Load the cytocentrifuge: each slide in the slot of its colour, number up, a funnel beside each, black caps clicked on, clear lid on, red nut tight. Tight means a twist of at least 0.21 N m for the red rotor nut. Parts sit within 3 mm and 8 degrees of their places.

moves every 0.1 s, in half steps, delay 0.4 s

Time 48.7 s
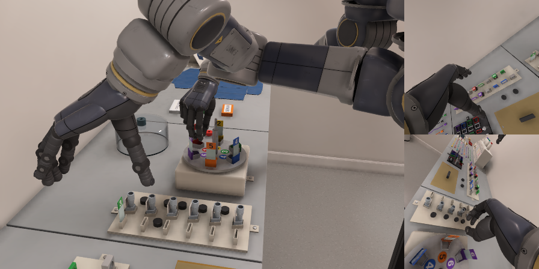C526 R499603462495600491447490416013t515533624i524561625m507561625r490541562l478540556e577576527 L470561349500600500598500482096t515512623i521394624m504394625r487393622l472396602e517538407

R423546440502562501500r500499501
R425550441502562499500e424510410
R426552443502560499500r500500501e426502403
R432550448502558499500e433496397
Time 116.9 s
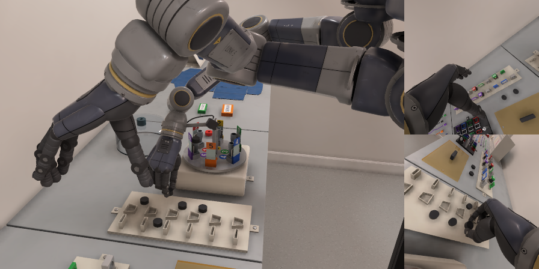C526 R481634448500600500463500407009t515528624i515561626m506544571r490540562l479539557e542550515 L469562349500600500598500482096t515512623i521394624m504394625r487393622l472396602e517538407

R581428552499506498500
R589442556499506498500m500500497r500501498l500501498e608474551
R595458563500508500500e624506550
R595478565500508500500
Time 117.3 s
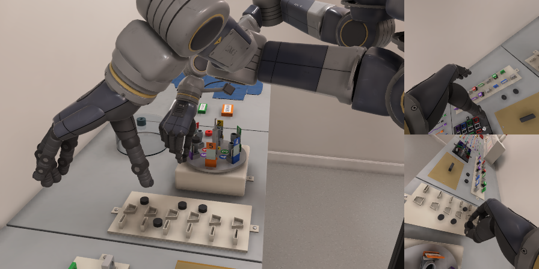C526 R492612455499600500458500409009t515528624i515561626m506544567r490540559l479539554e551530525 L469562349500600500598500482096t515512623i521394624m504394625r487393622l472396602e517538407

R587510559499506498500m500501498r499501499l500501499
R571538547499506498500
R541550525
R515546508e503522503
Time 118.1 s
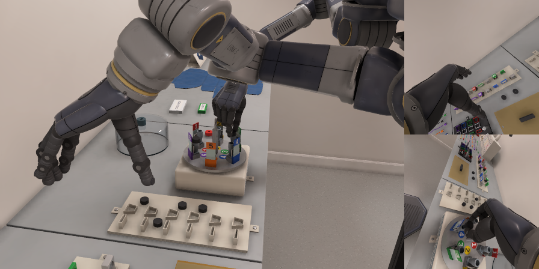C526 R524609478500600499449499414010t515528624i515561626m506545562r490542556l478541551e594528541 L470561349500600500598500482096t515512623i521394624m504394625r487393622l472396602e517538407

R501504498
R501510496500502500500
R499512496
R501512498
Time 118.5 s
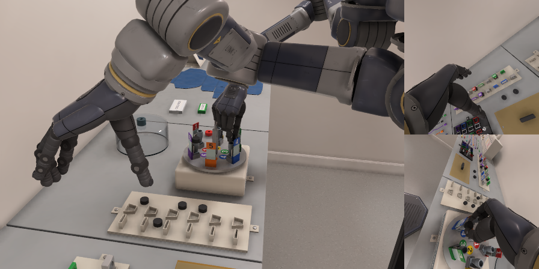C526 R524612478500600500450500414010t515528624i515561626m506545562r490542556l478541551e594529541 L469562349500600500598500482096t515512623i521394624m504394625r487393622l472396602e517538407

R502512499
R502510499
hold
hold
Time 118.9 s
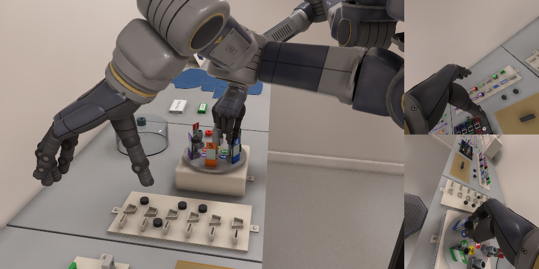C526 R523614478500600500449500414010t515528624i515561626m506545562r490542556l478541551e593530541 L469562349500600500598500482096t515512623i521394624m504394625r487393622l472396602e517538407

hold
Re502510501
Re513538502
R501500498e521564500
Re527572498
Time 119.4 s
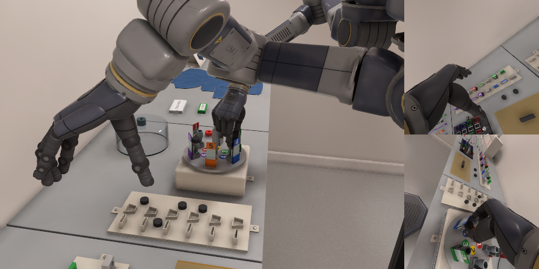C526 R523616478500600500449500414010t515528624i515561626m506545562r490542556l478541551e592532541 L470561349500600500598500482096t515512623i521394624m504394625r487393622l472396602e517538407

Re527576494
Re523582487
Re519582481
Re516578478
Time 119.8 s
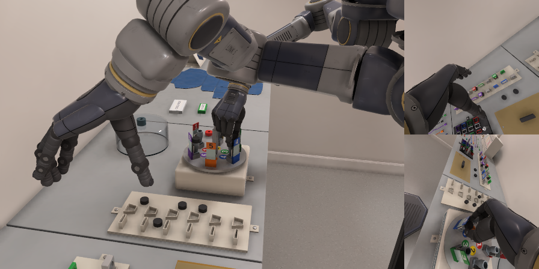C526 R523616478500600500449500414010t515528624i515561626m506545562r490542556l478541551e596539541 L469562349500600500598500482096t515512623i521394624m504394625r487393622l472396602e517537407

Re513578473
Re508578466
Re507576462
Re502574458
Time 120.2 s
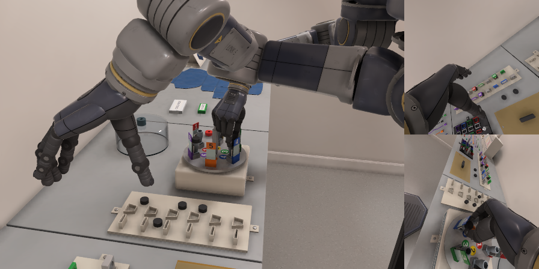C526 R523616478500600499449500414010t515528624i515561626m506545562r490542556l478541551e602556539 L470561349500600500598500482096t515512623i521394624m504394625r487393622l472396602e517538407

Re498572453
Rt502513497i502488496r500501499l500501500e493568450
R501498498t501506499i501495499r500501500e493546464
R501496498t500499500i500501500r500499500l500499500e494516487
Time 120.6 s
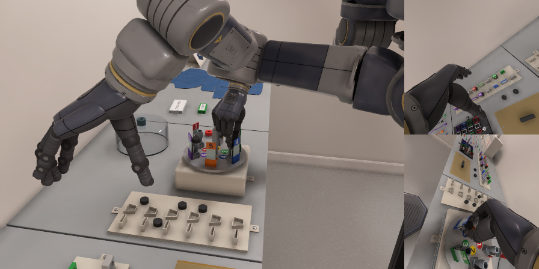C526 R523616478500600499449500414010t515528624i515561626m506545562r490542556l478541551e605573531 L469561349500600500598500482096t515512623i521394624m504394625r487393622l472396602e517538407

Rt500498500i500502500r500499500l500499500
Rt500497500i500503500
Rt500496500i499503500
R503496497t500491500i499511500m500500502r500500503l501499502
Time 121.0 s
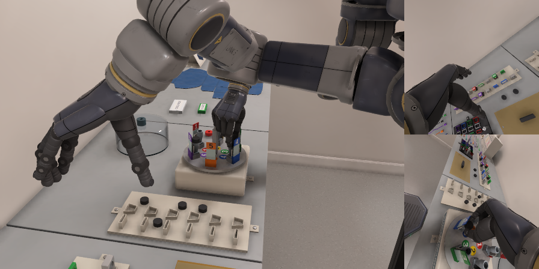C526 R523616478500600499449500414010t515528624i515561626m506545562r490543556l478542551e605587521 L469562349500600500598500482096t515512623i521394624m504394625r487393622l472396602e517538407

R501484498500502500500t500494500m500497505r500499504l501499505
R499466498501504502500t500497500i500507499m500498508r500499507l501499505
R482452489501512502500m500500506
R456446478500524500500m500501506r500500504
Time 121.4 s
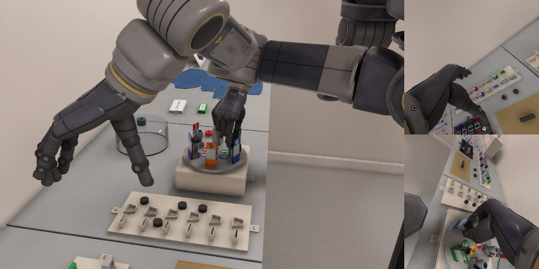C526 R523615478500600500449500414015t515525624i515565626m506545562r490541556l477541551e604587521 L469562349500600500598500482096t515512623i521394624m504394625r487393622l472396602e517538407

R429456467500532500500m500500504l500500502
R412474458500536500500m500500502r500500502
R404492454500536500500m500500502r500500502e401482499
R402506453500538500500l501500502e405486490
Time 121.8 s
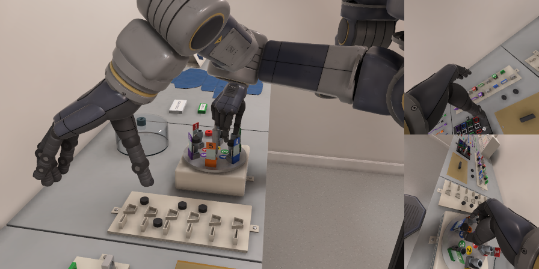C526 R522609477500600500445500416024t515519624i515574625m506543570r490540563l478539556e601585523 L470561349500600500598500482096t515512623i521394624m504394625r487393622l472396602e517538407

R404520454501538502500e413494475
R407530455501538502500e420500464
R410542459501538502500e428506455
R415554461501536502500e435510451
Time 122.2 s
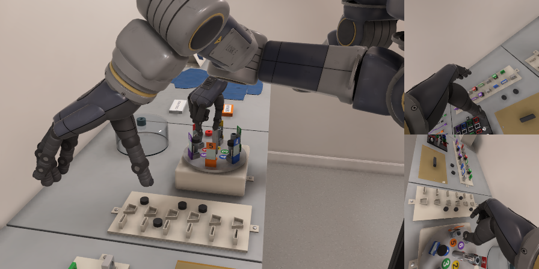C526 R504603469501600500426500433025t515519624i515574625m506544573r490540565l478539558e582581525 L469562349500600500598500482096t515512623i521394624m504394625r487393622l472396602e517538407

R422568465501536502500e446514448
R432578469501538502500e455518443
R446588475501538502500e470524442
R463598482501536502500e481528445
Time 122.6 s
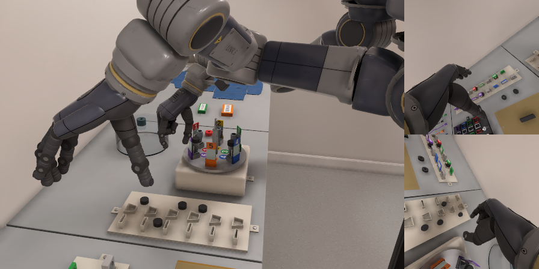C526 R483609459501600500410501457024t515519624i515574625m506544574r490540566l479539559e564580517 L469562349500600500598500482096t515512623i521394624m504394625r487393622l472396602e517538407

R481590491502530501500e491528457
R493574498502522501500e499524469
R500546500501514502500e502514480
R502518501
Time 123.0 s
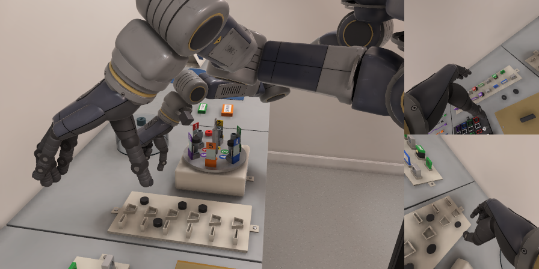C526 R467625451501600499401501483024t515519624i515574625m506544574r490540566l479539560e554584505 L469562349500600500598500482096t515512623i521394624m504394625r487393622l472396602e517538407

hold
hold
hold
hold
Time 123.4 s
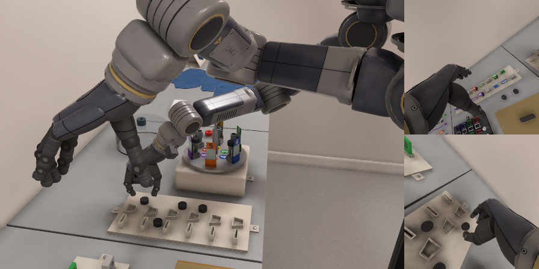C526 R464641450500600500400500501024t515519624i515574625m506544574r490540566l479539560e553589498 L469562349500600500598500482096t515512623i521394624m504394625r487393622l472396602e517538407

R502510501t500505500i500496500
R502520501
R502520501t500505500i500496500
R502514499t500504500i500496500
R502508499t500504500i500496500
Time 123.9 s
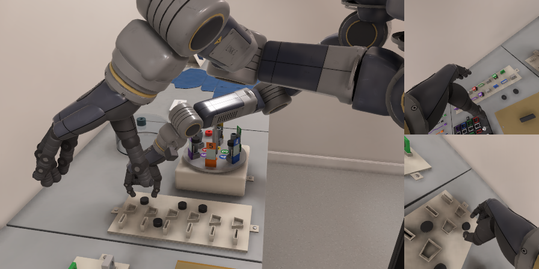C526 R464641450500600500400500501024t515519624i515574625m506544574r490540566l479539560e553589498 L469562349500600500598500482096t515512623i521394624m504394625r487393622l472396602e517538407

Rt500504500i500496500
Rt500505500i500496500
R502498501t500505500i500496500
Rt500504500i500496500
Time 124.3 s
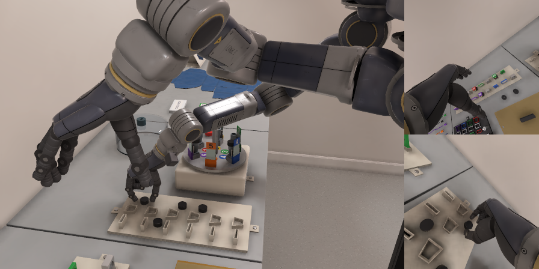C526 R464645450500600500400500501017t515525624i515570625m506544574r490540566l479539560e554590497 L469562349500600500598500482096t515512623i521394624m504394625r487393622l472396602e517538407

R502496499t500501500i500499500
R504482499500498500500t500505498i501494498m500500499r500500499l500500499
R504466501500494500500t501510497i502490497m500500497r500500497l500500497
R509446510500486500500t501513496i502488496
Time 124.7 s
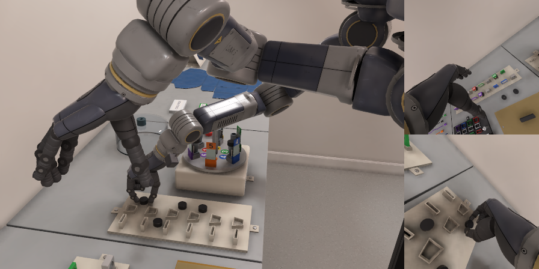C526 R464645450500600500400500501010t515530625i515566625m506544574r490540566l479539560e554590497 L469562349500600500598500482096t515512623i521394624m504394625r487393622l472396602e517538407

R516428518500478500500m500500497r500500497l501501497e504476541
R528416531500472500500m500500497r500500497l501501498
R539414545500468500500i501489497m500500497l501501498
R549418556500466500500m500500497r500500497l500500498
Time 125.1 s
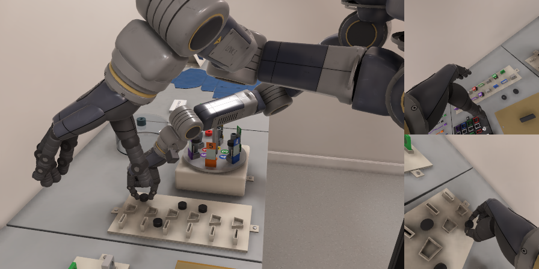C526 R464642450500600500400500499008t515531624i516564625m506544573r490540565l479539558e554589498 L469562349500600500598500482096t515512623i521394624m504394625r487393622l472396602e517538407

R554424565500466500500
R559432568499466498500m500500497r500501497l500500498e549470558
R562440571499466498500
R563448575499466498500m500500497r500501498l500501498
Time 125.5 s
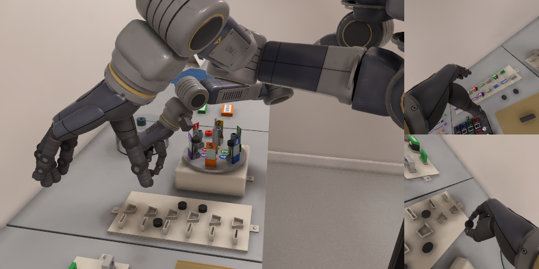C526 R469625457500600500402500479008t515531624i516564625m506544569r490540561l479540555e558585509 L469562349500600500598500482096t515512623i521394624m504394625r487393622l472396602e517538407

R566456578499466498500
R569466581499464498500m500501498r500501498
R569480581500466500500e558488524
R557508570500470500500
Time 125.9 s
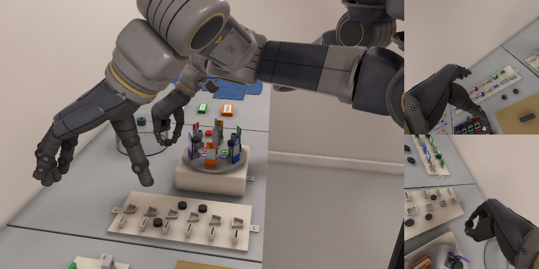C526 R481610472499600500411500455008t515531624i515564625m507544566r490541558l479541553e570579521 L469561349500600500598500482096t515512623i521394624m504394625r487393622l472396602e517538407

R546532553499474498500
R525540528499482498500
R509536508
R502522499
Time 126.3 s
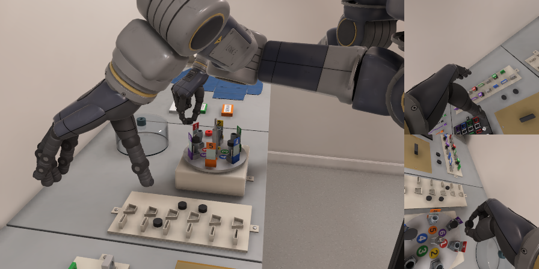C526 R495603490499600500425500434008t515531624i515564625m507545564r490542556l478541551e583577528 L470562349500600500598500482096t515512623i521394624m504394625r487393622l472396602e517538407

R502506499502500499500
hold
hold
R504506499
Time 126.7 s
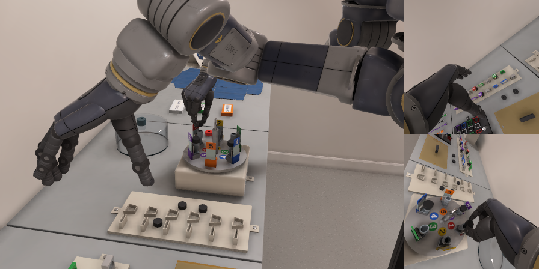C526 R501610497500600499435499424008t515531624i515564625m507545563r490542556l478541551e589580527 L470561349500600500598500482096t515512623i521394624m504394625r487393622l472396602e517538407

R504512499498500501500
R504514499
R502510499
R501510497
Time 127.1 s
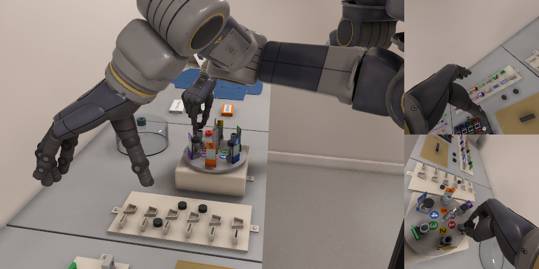C526 R501611498500600500435500424008t515531624i515564625m507545563r490542556l478541551e589580527 L470562349500600500598500482096t515512623i521394624m504394625r487393622l472396602e517538407

R501510498
hold
hold
hold
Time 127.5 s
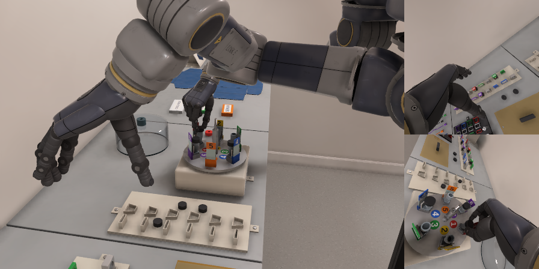C526 R501614498500600499435499424008t515531624i515564625m507545563r490542556l478541551e590582526 L469562349500600500598500482096t515512623i521394624m504394625r487393622l472396602e517538407

Rt501506499i501494499
Rt500501500i500499500
R503496497t500498500i500501500
Rt500497500i500503500
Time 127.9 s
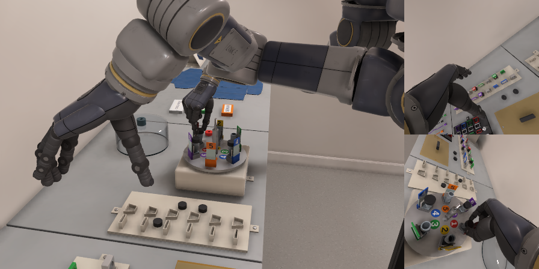C526 R501616498500600499435499424008t515531624i515564625m507545563r490542556l478541551e591583525 L469562349500600500598500482096t515512623i521394624m504394625r487393622l472396602e517538407

Rt500496500i500504500
R501494498t500491500i500508500m500499503r500499502l500499502
R501476496500498500500i500506500m500499506r500497503l500499504e491482511
R496458489500496500500t500494500m500499507r500499506l500499503
